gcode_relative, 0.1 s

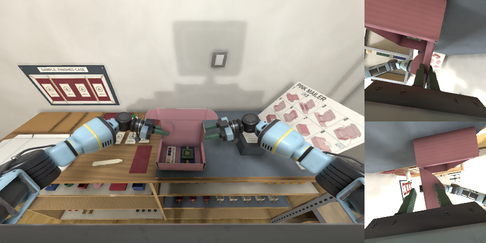R 523 -115 139, 2 94 -34, -100 0 -5, 47. L 532 76 138, -1 -94 -33, 100 -2 1, 8. Base. Head 0 41. Camera 107 0 583, 75 0 -66, 0 -100 0

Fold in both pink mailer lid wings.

T1 G91 G1 X0.7 Y10.0 Z-0.5 A0.0 B0.0 C0.0 S47.8
T2 G91 G1 X0.0 Y0.0 Z0.0 A0.0 B0.0 C0.0 S6.1
